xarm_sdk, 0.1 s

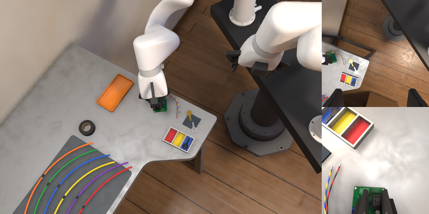R 637 -10 42, 12 41 -91, 96 -28 0, 21. L 367 149 329, 3 -17 -99, -81 57 -12, 89. Camera 720 509 1123, -8 -42 -91, -91 40 -10
right.set_servo_cartesian([637.1, -10.4, 41.6, 179.7, -25.2, 73.8])
right.set_gripper_position(196)
left.set_servo_cartesian([367.4, 149.0, 328.6, -173.2, -6.9, -126.1])
left.set_gripper_position(849)

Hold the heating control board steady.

right.set_servo_cartesian([637.2, -10.8, 42.6, 179.8, -25.2, 73.6])
left.set_servo_cartesian([386.2, 142.1, 314.3, -173.5, -10.4, -124.8])
left.set_gripper_position(801)
